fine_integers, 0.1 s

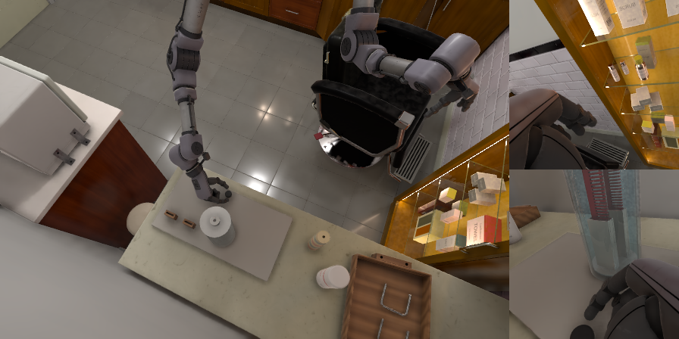R 472 -392 39, 20 68 -71, 92 -39 -11, 21, tips 15 21 124, 23 71 125, 5 43 74, -11 40 66, -27 38 59. L 557 285 379, 11 -5 -99, -5 -100 5, 96, tips 15 12 123, 26 -105 124, 5 -106 125, -16 -106 122, -40 -102 103. Base. Camera 829 -397 1054, -37 13 -92, 33 94 0
47192,-39154,3853,-21279,-13437,-7827,2135,1508,2064,12384,2260,7065,12549,500,4332,7437,-1131,4010,6568,-2702,3750,5936,55675,28523,37890,30867,-687,1779,9600,1502,1197,12309,2592,-10542,12444,500,-10618,12530,-1612,-10636,12167,-3972,-10202,10318,0,0,0

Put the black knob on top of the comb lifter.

47259,-38749,3251,-21296,-13439,-7821,1658,1508,2364,12384,2260,6565,12549,500,4307,7430,-1137,4009,6578,-2754,3739,5887,55662,28509,37878,30862,-689,1774,9600,1500,1195,12310,2592,-10540,12445,500,-10616,12531,-1612,-10635,12167,-3972,-10201,10319,17,-10,-3
